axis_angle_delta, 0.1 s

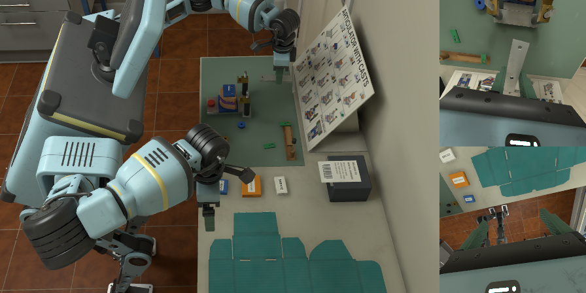R 375 -328 278, 0 0 -100, 0 -100 0, 110. L 603 244 135, 0 0 -100, 11 99 0, 27. Base. Camera 397 -911 1206, 0 63 -78, 100 -2 -1

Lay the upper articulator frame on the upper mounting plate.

right position: 0.0 0.0 0.0
left position: -4.3 0.0 1.4; rotation: 0.02 0.05 1.00 1.9; gripper: 1.9
base: 0.0 0.0 0.0
